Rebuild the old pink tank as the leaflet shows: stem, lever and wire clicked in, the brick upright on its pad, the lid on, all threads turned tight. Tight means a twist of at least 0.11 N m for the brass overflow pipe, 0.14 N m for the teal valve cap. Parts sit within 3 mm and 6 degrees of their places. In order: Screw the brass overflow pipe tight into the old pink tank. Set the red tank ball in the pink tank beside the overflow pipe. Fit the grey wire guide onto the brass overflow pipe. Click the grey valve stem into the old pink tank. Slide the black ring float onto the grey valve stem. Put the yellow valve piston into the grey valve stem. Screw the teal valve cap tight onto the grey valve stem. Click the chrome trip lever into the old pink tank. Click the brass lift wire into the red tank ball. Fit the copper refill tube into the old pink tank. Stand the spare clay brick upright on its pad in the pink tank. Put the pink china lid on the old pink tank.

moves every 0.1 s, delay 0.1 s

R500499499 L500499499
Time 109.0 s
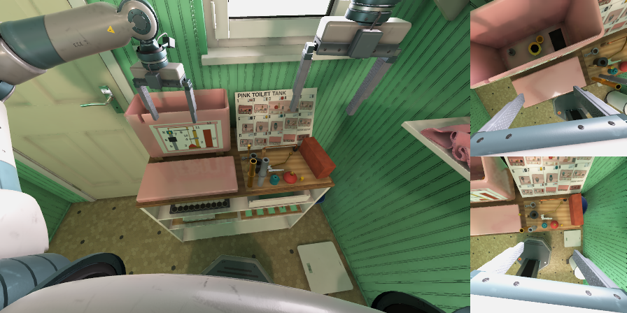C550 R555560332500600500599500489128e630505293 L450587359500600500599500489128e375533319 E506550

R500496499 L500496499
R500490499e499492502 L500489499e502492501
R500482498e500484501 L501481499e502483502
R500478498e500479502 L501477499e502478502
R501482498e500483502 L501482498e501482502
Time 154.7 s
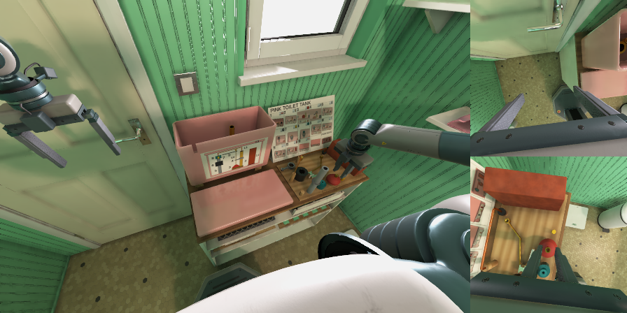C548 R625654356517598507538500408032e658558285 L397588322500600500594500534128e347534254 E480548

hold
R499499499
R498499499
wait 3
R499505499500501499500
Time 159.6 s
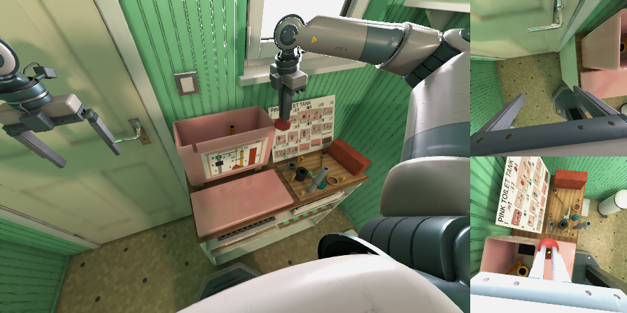C548 R541586374519598506535499406015e608529341 L397588322500600500594500534128e348534254 E480548

R425480514e429468523
R425483514e427476520
R425487515e426486518
R427497515501501501500e426494516
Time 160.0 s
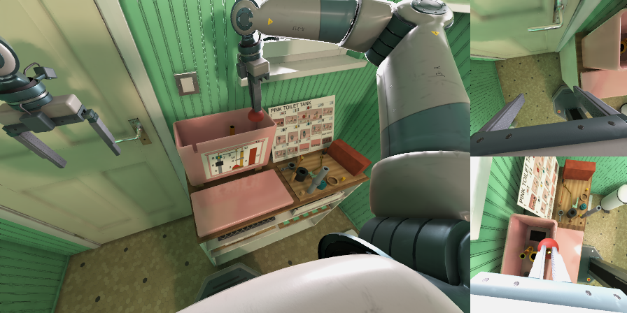C548 R515580379519598506534499406015e584519349 L397588322500600500594500534128e348534254 E480548

R431507514
R443524511
R458538508
R476556505
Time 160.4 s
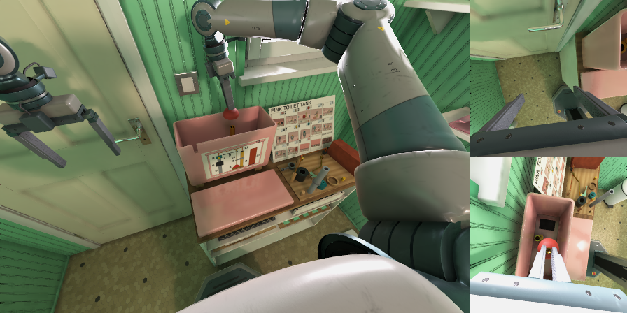C548 R494587383519598506533499406015e563521353 L398589322500600500594500534128e348534254 E480548

R490568503501500501500
R499576501
R502577499
R502577499
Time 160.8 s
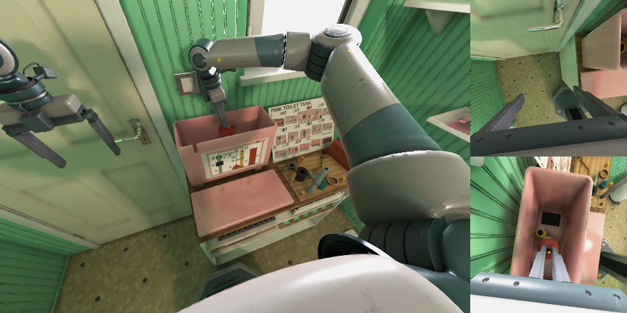C548 R491611384519598506533500406015e560535356 L398588322500600500594500534128e348534254 E480548

R502576499
R501571499
R501562498
R501547499
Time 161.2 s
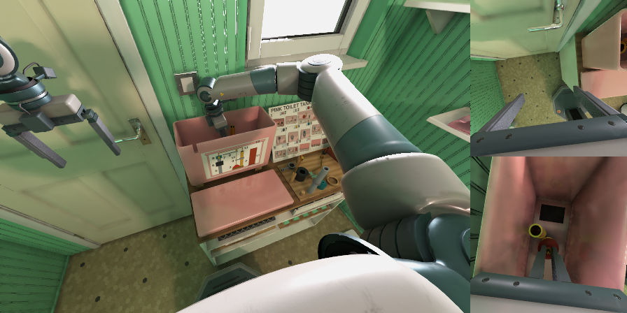C548 R491634384519598506533500406015e559546358 L398589322500600500594500534128e348534254 E480548

R501533499
R501518499
hold
hold
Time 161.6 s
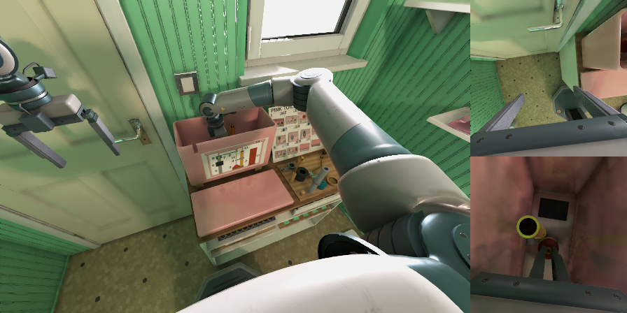C548 R491646384518598507533500406015e558555358 L398588322500600500594500534128e348534254 E480548

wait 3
R502499499
hold
R502499499
hold
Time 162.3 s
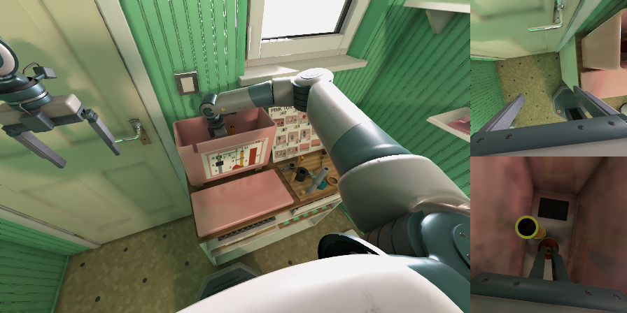C548 R491646384518598507533500406015e558555358 L398588322500600500594500534128e348534254 E480548

hold
R501500499
R501502499500500499500
R500505499
R500506499
R501506499
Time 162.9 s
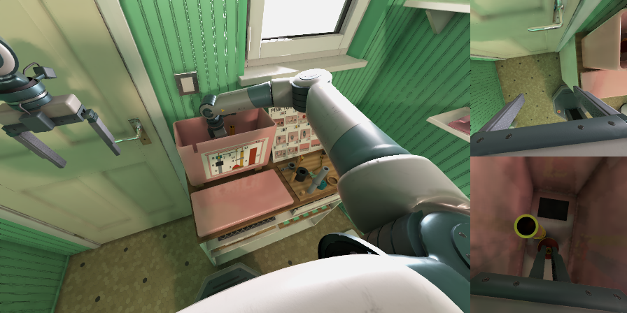C548 R491647384519598506533500406015e557556358 L398589322500600500594500534128e348534254 E480548

R501505499
R501505499
R501505500
R501505500
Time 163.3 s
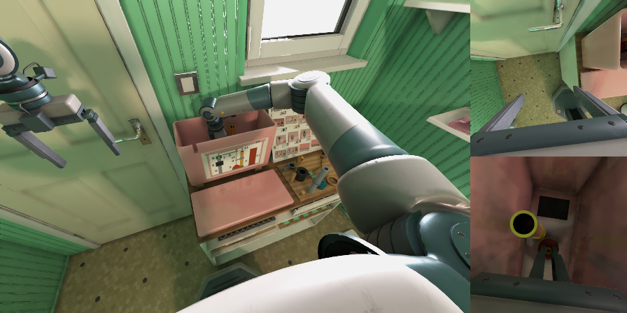C548 R491649384519598506533500406015e557557358 L398588322500600500594500534128e348534254 E480548

hold
hold
R501499499
hold
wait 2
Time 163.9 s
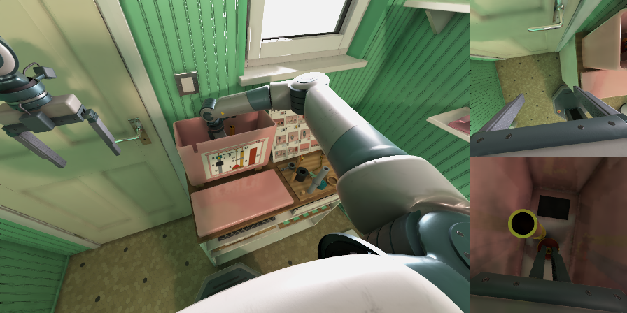C548 R491650384519598507533500406015e557558358 L398589322500600500594500534128e348534254 E480548

hold
hold
R501499499500500500513
hold
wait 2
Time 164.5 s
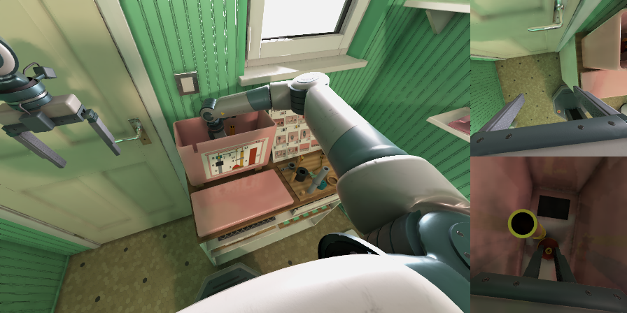C548 R491650384519598506533500406028e557557358 L398589322500600500594500534128e348534254 E480548

R501494499
R501482499
R501465499
R501448499
R501434499
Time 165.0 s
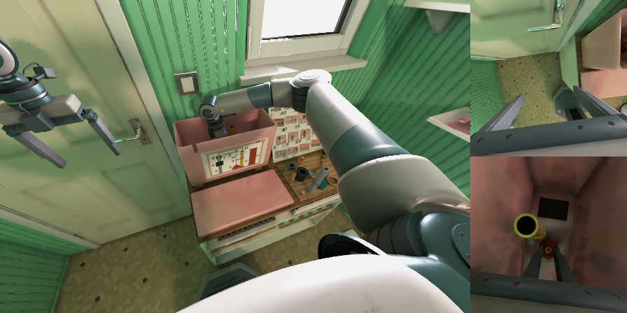C548 R491643384519598507533500406028e558552358 L398589322500600500594500534128e348534254 E480548

R501424499
R500421499
R501423499
R501432499
